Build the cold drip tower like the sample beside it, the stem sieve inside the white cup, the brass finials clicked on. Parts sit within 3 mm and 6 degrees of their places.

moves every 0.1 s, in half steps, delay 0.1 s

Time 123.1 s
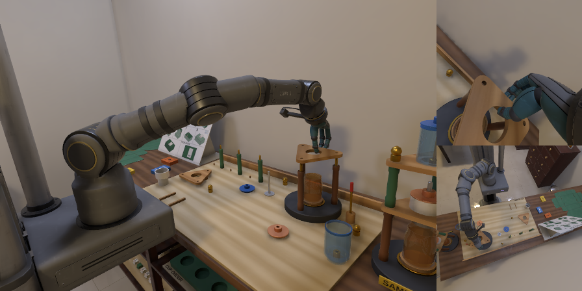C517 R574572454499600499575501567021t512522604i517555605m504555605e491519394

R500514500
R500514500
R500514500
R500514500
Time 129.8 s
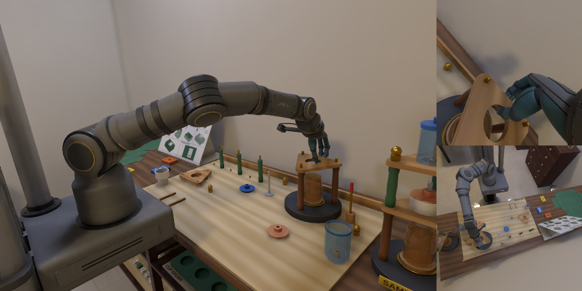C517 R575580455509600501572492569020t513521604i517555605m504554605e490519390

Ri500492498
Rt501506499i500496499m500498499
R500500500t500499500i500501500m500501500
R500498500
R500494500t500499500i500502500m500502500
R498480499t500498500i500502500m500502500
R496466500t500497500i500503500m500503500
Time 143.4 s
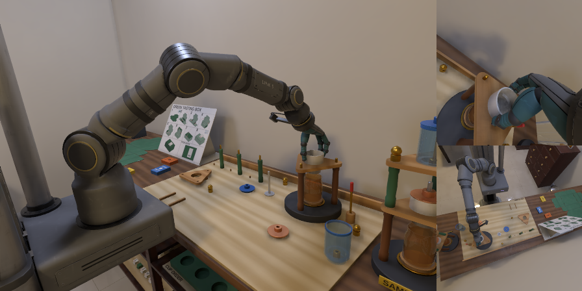C517 R567574449501600499589500546057t513504605i517573605m504573605e482503394

R497456503500504500500t500491500i500509500m500509500
R485464515501510498500t500494500
R467472534502516496500
R443480558502520495500i501501500
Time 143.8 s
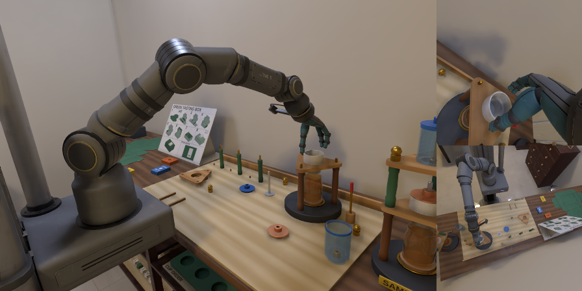C517 R567568449501600499589499545072t513496605i517581605m504581605e480500394

R422494577502522495500e447450555
R408516588503522493500e446456566
R404538588503520493500
R410566580503518493500
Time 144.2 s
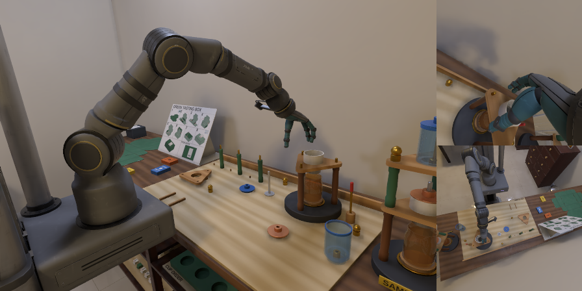C517 R557566459504600500594496534075t513495605i518583605m504583605e473493402

R420584567505516494500
R434594549504514495500
R447588535504512495500
R462572520502510496500
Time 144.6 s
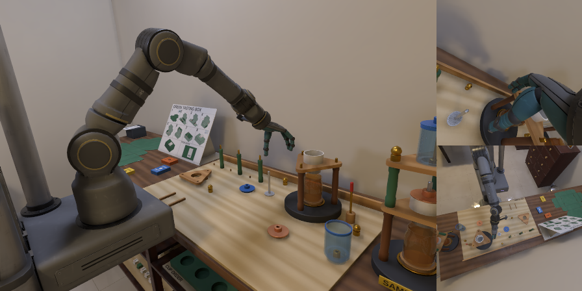C517 R543578471508600501596492526075t513495605i518583605m504583605e467491414

R473554512
hold
R493516501
hold
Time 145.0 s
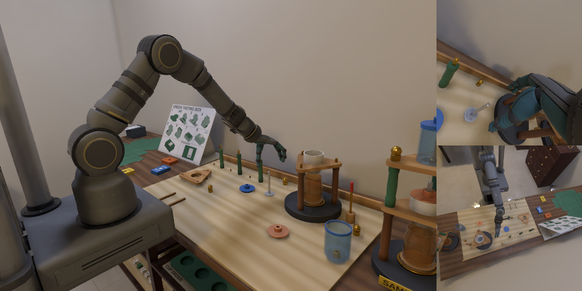C517 R538587473510600502597490522075t513495605i518583605m504583605e466494421

hold
hold
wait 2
R499514506t500502500i500497500m500497500
R499528513t500508500i500491500m500492500
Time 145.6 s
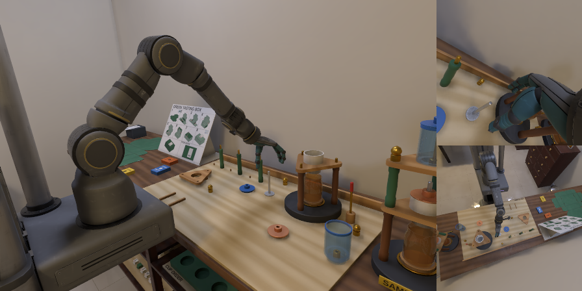C517 R538588473510600502597490521075t513495605i518583605m504583605e466494422

R498546519t500511500i500488500m500488500
R500552520t500511500i500488500m500488500
R500548515t500510500i500488500m500488500
R500540511t500510500i500488500m500488500
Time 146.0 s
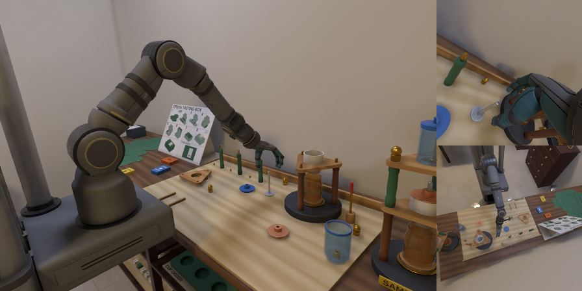C517 R538594476510600502597490521053t513506605i518571605m504572605e467497425

R500526504t500510500i500488500m500488500
Rt500510500i500494500m500492500
Rt500510500i500494500m500495500
R500500500t500501499i500497499
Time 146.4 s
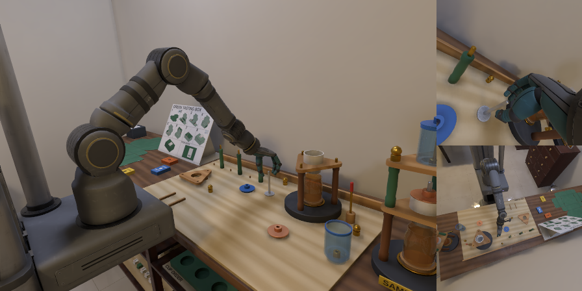C517 R538599477510600502597490521028t513517605i518558605m504558605e468500428

Rt500505498i500493498m500496499
Rt500501500i500499500m500499500
Rt500506499i500498500m500499499
Rt501509498i500496499m500498499
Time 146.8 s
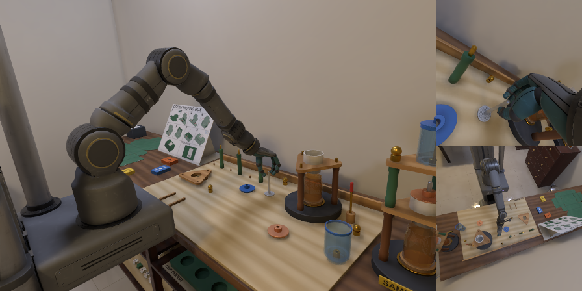C517 R537599477510600502597490521018t513523604i518552604m504554605e468501428

Rt500502500i500497500m500496500
R500500500t500501501i500498501
R500502500t499500502i500499501m500497501
Rt500502501i500497501m500496501
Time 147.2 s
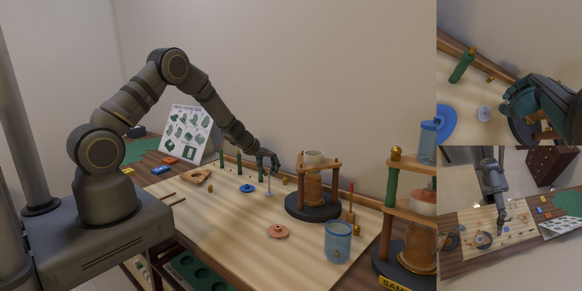C517 R537599477510600502597490521011t513527604i518550605m504551605e468501428

Rt500504500i500495500m500495500
Rt500506500i500495500m500495500
Ri500494500m500494500
hold
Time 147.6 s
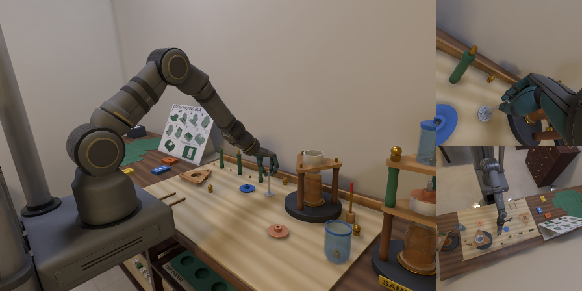C517 R537600477510600502597490521003t513530605i518546606m504546606e468501428

Rt500504498i499497498m500499498
hold
Ri500500499
Rt500503499
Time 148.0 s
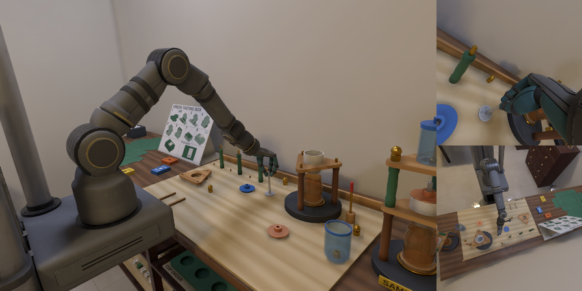C517 R537600477510600502597490521000t513532604i517543605m504546605e468501428

hold
hold
R501486498
R501464498
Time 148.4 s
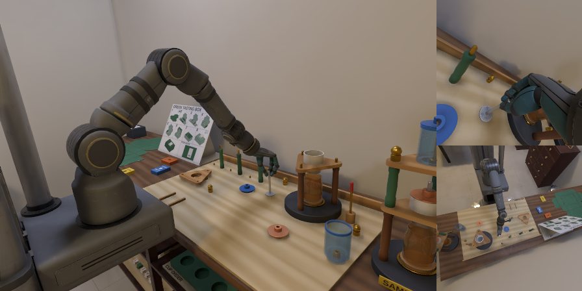C517 R537600477510600502597490521001t513532604i518544605m503546605e468501428

R505432494
R512398488
R521372477
R532360468
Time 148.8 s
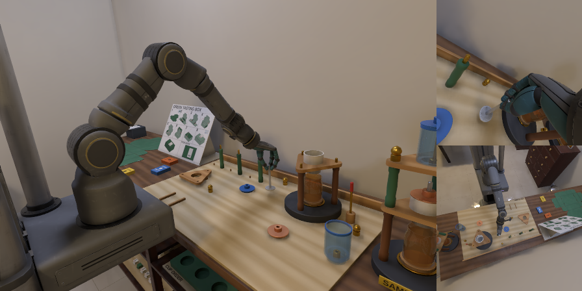C517 R538591477510599502597490521001t513532604i518544605m503546605e467497425

R539358461
R546358455
R551362450e492474435
R558366445e498482440
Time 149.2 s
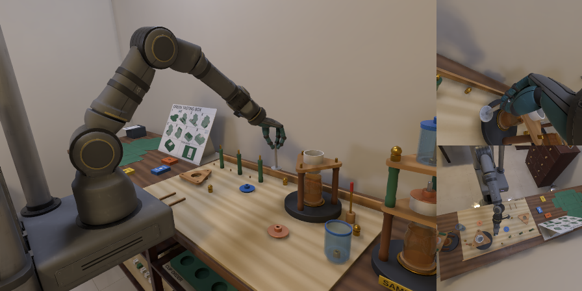C517 R544570471510599502597490521001t513532604i518544605m503546605e464489414

R566380435
R577398425500498500500
R582432418
R582468418
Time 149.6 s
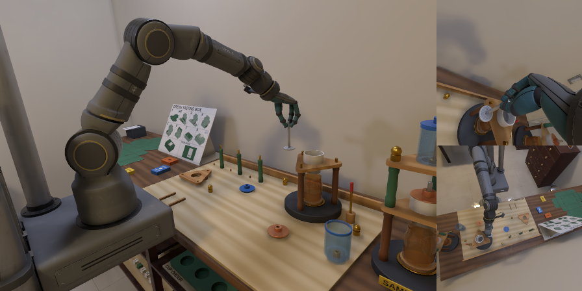C517 R553550462510600502597490521001t513532604i518544605m503546605e464487406

R571496429
R555512446
R535514465
R519510482
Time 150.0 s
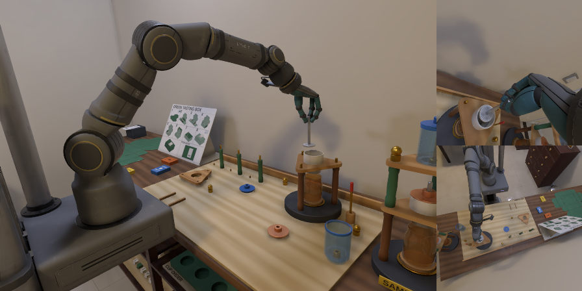C517 R564547452510600502597490522001t513532604i518544605m503546605e470490401

R508506492
hold
hold
hold
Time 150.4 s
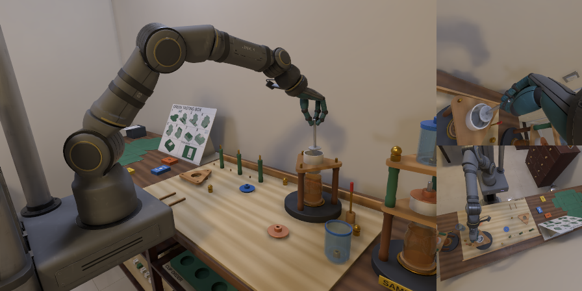C517 R567548449510600502597490522001t513532604i518544605m503546605e471491400

hold
hold
hold
R497500501
